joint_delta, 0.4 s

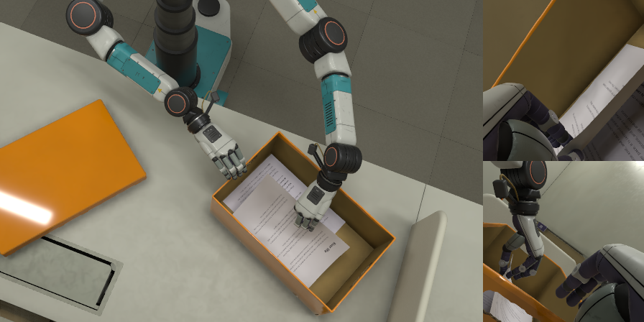R joints 69 -14 -88 61 13 -15 54, 526 398 914, 29 56 -78, 36 69 63, 40, tips 15 20 122, 21 75 123, 4 75 123, -12 75 120, -27 75 107. L joints 42 62 -25 52 86 -56 -57, 558 620 848, 9 18 -98, -92 40 -1, 8, tips 22 -41 121, 21 -55 121, 4 -72 123, -12 -73 120, -27 -75 108. Torso joints 381. Camera 996 452 2278, -34 -3 -94, -35 93 9

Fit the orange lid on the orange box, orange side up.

R499501501502499499500500t499500500i500500500m500500501r500500500 L499500500501500500500535t493524501i500478502m500495500r500495500l500495499
